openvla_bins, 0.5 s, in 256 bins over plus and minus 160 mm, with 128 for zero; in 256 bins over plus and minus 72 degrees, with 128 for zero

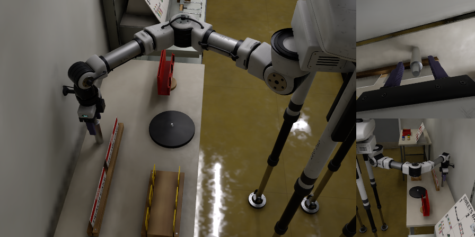R -281 18 1258, 0 64 76, 9 -76 64, 60. Base. Camera 1845, 1 -64 -77

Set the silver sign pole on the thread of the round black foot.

128 139 141 128 128 128 46 128 128 128
